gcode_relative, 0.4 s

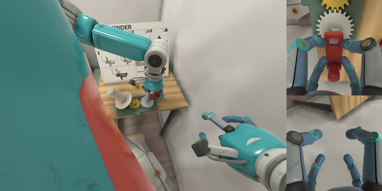R 316 11 954, 46 46 -76, 88 -12 46, 56, tips 0 -35 123, 34 0 123, 0 34 123, -34 0 123. L 315 253 829, 0 0 -100, -32 95 0, 35, tips 0 23 121, 25 0 122, 0 -25 122, -25 0 122. Base. Head 54 54. Camera 119 59 1206, 35 47 -81, 81 -59 0

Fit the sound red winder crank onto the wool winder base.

T1 G91 G1 X0.0 Y0.0 Z0.0 A0.0 B0.0 C0.0 S56.1
T2 G91 G1 X-1.6 Y3.8 Z-17.8 A-0.8 B0.6 C-0.1 S20.2
